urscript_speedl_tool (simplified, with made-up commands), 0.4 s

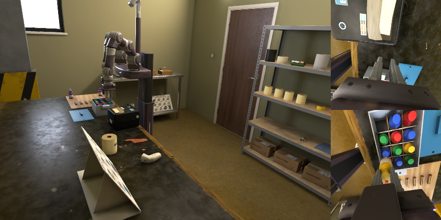R -529 548 2049, 0 100 0, -88 0 -47, 25. L -432 541 1730, 0 100 0, -88 0 -48, 22. Base. Camera 1622, 2 33 94, 100 -5 0

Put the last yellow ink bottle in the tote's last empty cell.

right: speedl(in_tool([0.224, 0.008, 0.005, 0.00, 0.00, 0.02]), a=5)
right: rq_move(255)
left: speedl(in_tool([0.000, 0.000, 0.000, 0.00, 0.00, 0.00]), a=5)
left: rq_move(195)
set_base([0.000, 0.000, 0.000])
